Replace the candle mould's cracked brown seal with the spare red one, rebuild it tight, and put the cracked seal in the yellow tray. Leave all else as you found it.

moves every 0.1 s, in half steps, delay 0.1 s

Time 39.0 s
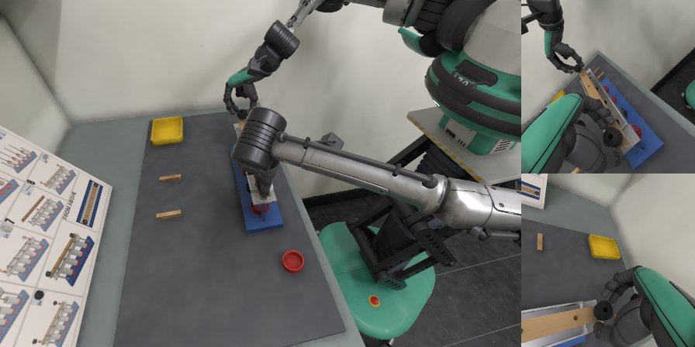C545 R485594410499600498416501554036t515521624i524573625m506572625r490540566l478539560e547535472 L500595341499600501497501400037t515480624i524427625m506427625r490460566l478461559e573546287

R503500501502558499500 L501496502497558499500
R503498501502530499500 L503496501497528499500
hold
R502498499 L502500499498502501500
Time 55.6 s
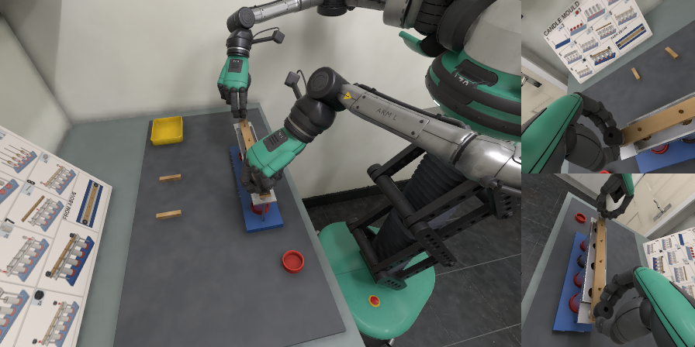C545 R485594411500600499491499400022t515529624i524566625m506566625r490543556l478542551e553541481 L500595340499600502590499544022t513472624i524435625m506436625r490458556l478459551e576539283

R499500498500390500500 L498500501499392498500
R499500498500406500500 L498500501499406498500e461496582
R499500498502426499500 L498500501499424498500e470484570
R499500498502454499500 L497498499497454499500
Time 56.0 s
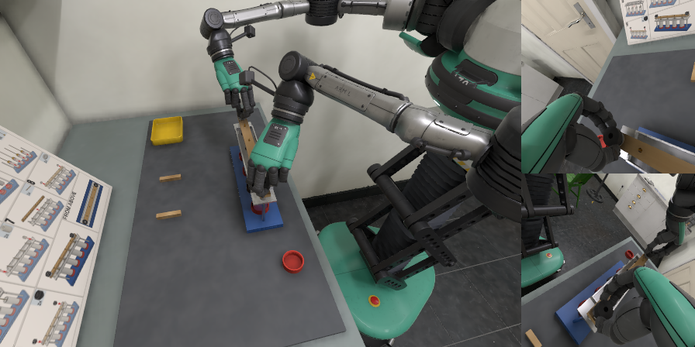C545 R485594411500600498559499419022t515529624i524566625m506566625r490543556l478542551e542542463 L500595341499600502540498592022t514473624i524435625m506436625r490458556l478459551e567540298

L497498499497480499500
R500500500t498512496m500495498
hold
R500500500503500501500 L497500499
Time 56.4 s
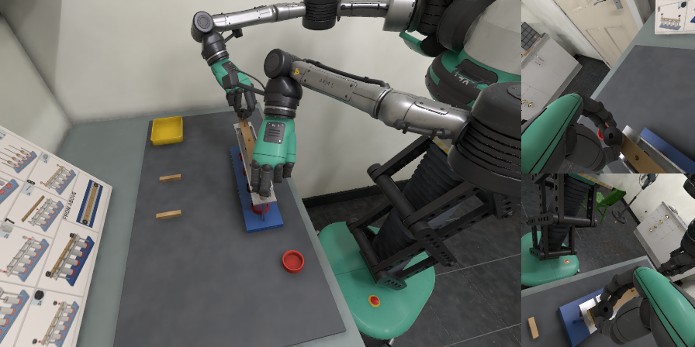C545 R485594411500600498574498433022t515529624i524566625m506566625r490543556l478542551e540542455 L501595341499600501520499598022t514473624i524435625m506436625r490458556l478459551e564538304

Rt500507498i499497499m500497499 Lt504490498i499505499m500504499
R499500498503502501500t500501500i500499500m500499500 L497500499500502500500t501498500i500501500m500501500
R499500498500510500500t501499500i500501500m500501500 L497500499500510500500t500501500i500499500m500499500
R500500500500522500500t500499500i500502500m500502500 L497500499500522500500t500501500i500499500m500499500
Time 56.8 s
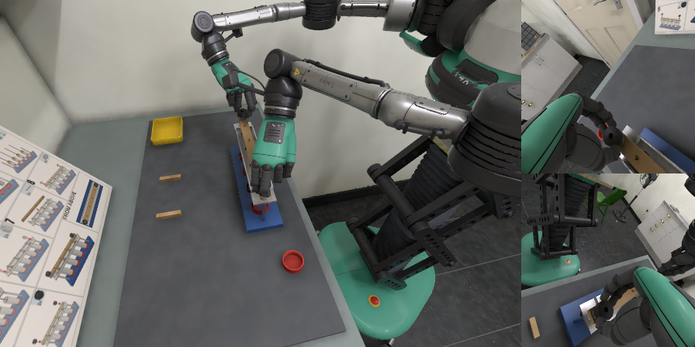C545 R485594411500600499574499432024t515528624i524566625m506567625r490543556l478542551e539542455 L501595341499600501520499598023t514473625i524434626m506436626r490458556l478459551e564538304

R500500500500544500500t500499500i500503500m500502500 L497500499500544500500t500502500i500498500m500498500e512484468
R501500502501576502500t500498500i500503500m500503500e531494585 L497500499498576501500t500502500i500497500m500497500
R501500502500600500500t500494500i500504500m500504500r500498502l500499502 L500498500498600501500t501506500i500494500m500493500r500501502l500501501
R504498502498612501500t500495500r500499504l500499503 L503496501498610501500r500501504l500501503
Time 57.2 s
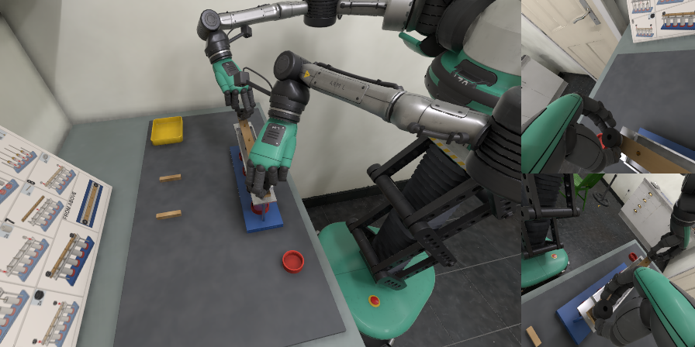C545 R484594410500600500551500414028t515526624i524569625m506569625r490543556l478542551e543542465 L500595341499600501548499588028t513476625i524432626m506433626r490458556l478459551e567536297

R504498499498612501500r500498507l501498506e562486593 L503498501500612500500t501503500r501503505l501503504e554494416
R503496501498610501500l501500504 L502498499501610502500t501500500r500501506l501501505
R502498499498606501500i500501500r500500504l500500502 L502498499501604502500
R500498500498600501500r500500502l500500502 L500500500501598502500r500499503l501500503e544504451
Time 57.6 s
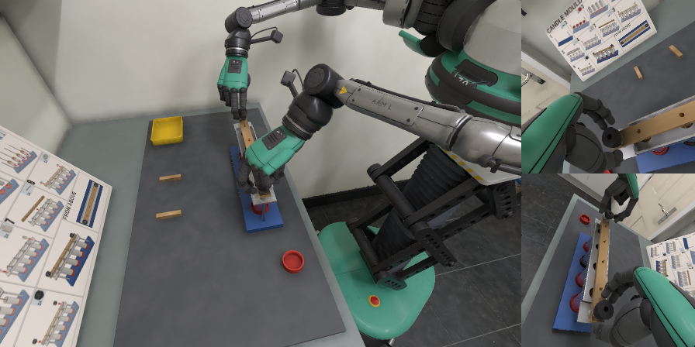C545 R485594411500600500478500402036t515521624i524572625m506572625r490541562l478540556e554539483 L500595341500600501595500530038t514481625i524427626m506427626r490460561l479461555e577534282

R500498500498594501500r500500502 L500500500501594502500t500499500r500500502l500500502
R501498502499590503500 L499498498501590502500r500500502l500500502e525498476
R502500499501588502500r500500502l500500501 L499500498501588502500
R499498498501588502500r500499501e487504487 L497498499501588502500
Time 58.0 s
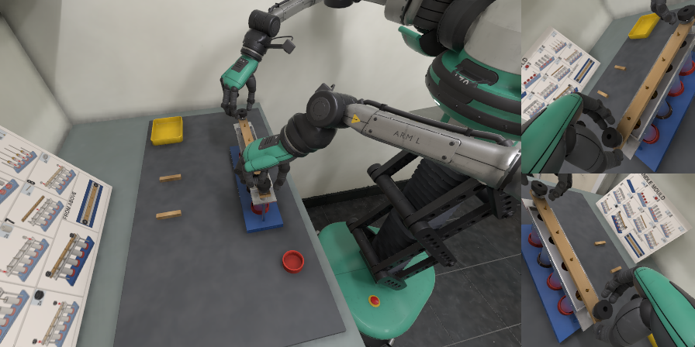C545 R485594411500600499423500436037t515521624i524573625m506572625r490541565l478540558e560536489 L500595341500600501594500466037t515480625i524427626m506427626r490460565l478461559e584535274

R497498499500590500500 L497500499501588502500
R498500501500592500500l501500501 L497500499501590502500e478562522
R500500500503596501500 L497498499500596500500
R501500497503604501500l501499501 L500500500500604500500
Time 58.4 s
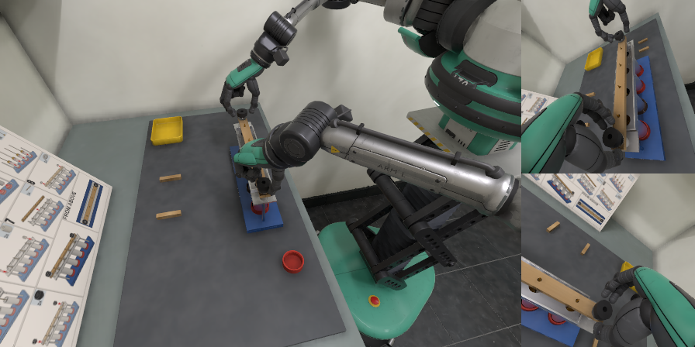C545 R485594411500600498400500492037t515521624i524573625m506572625r490540566l478540559e556536485 L500595341499600500558501418037t515479625i524427626m506427626r490459566l478461559e583542275

R501502497502610499500e443494418 L501498502500612500500
R499500498502614499500e444486405 L501500502500614500500
R498500501504604499500 L501498502500604500500
R500498500504586499500 L501496502500584500500e446478603
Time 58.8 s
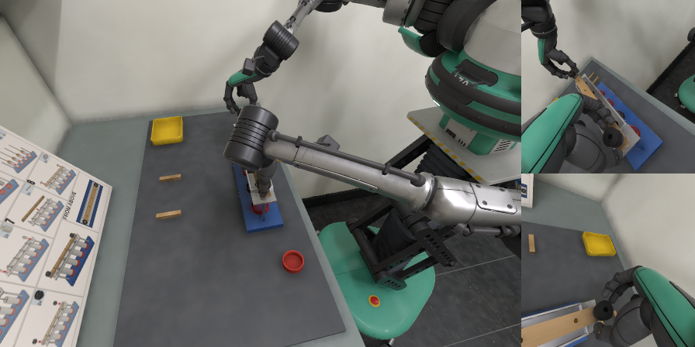C545 R485594410499600498421501561037t515521624i524573625m506572625r490540566l479539560e546535470 L500595341499600501487501401037t515479625i524427626m506427626r490459566l478461559e572548289

R503500501503558498500 L501498502497556499500
R504498499502528499500 L500496500496528501500
hold
hold
